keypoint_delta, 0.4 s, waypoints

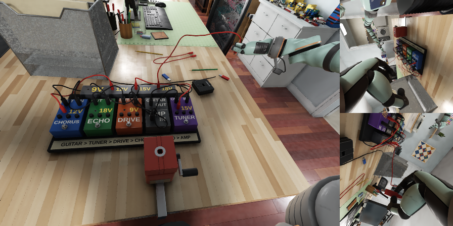R 272 258 555, -32 33 89, -95 -7 -31, 2, tips 15 28 90, 16 47 91, 6 38 53. L -546 182 96, -9 64 76, -99 1 -12, 20, tips 13 -17 91, 14 -62 92, 5 -37 62. Base. Head -24 38. Camera 482, 7 77 64, 100 -10 0

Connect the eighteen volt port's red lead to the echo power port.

R442467519494476507503477509t500506498i501495498m500500500 L500500500504500500495500499t500500500m500500500 B500500500
